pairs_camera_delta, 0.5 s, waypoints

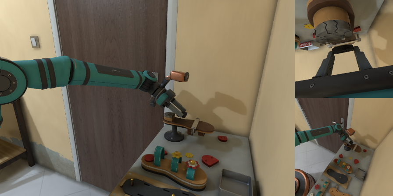R 160 66 817, 74 66 -15, 43 -29 86, 47. Camera 459, 0 -95 -32

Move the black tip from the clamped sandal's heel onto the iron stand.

position x=+11 y=+30 z=+4 rotation rx=-0.1 ry=+0.1 rz=-0.3 grip=+17
